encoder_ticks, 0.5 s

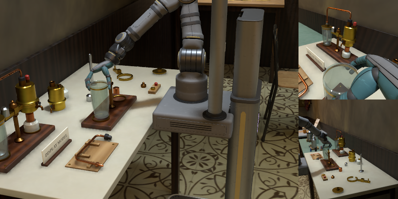R joints 84 23 94 136 47 18 -44, 396 170 159, -18 54 -82, 95 31 0, 65, tips 12 -1 105, 20 76 105, 6 76 106. Torso joints 519. Base. Camera -230 1491 733, 28 -87 -40, -96 -29 -3
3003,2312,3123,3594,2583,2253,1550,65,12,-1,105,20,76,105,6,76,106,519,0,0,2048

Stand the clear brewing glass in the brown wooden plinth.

2993,2325,3105,3590,2581,2255,1542,50,14,15,105,20,65,105,5,70,105,519,0,0,2048
